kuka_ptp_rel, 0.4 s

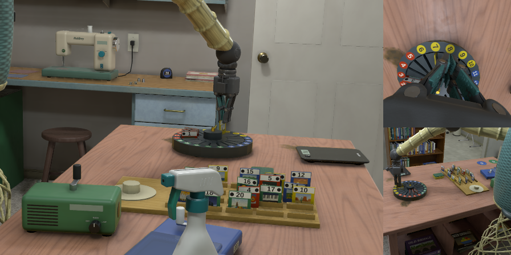R joints 100 -17 11 49 -10 -51 -16, 927 99 855, 0 0 -100, 65 -76 0, 2. Torso joints 761. Base. Camera -16 -1784 1271, 39 90 -21, 92 -39 4

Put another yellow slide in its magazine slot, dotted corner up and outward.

PTP_REL {A1 -0.90, A2 -0.07, A3 -0.22, A4 -0.65, A5 -0.11, A6 0.21, A7 0.02}
GRIP(0.0)
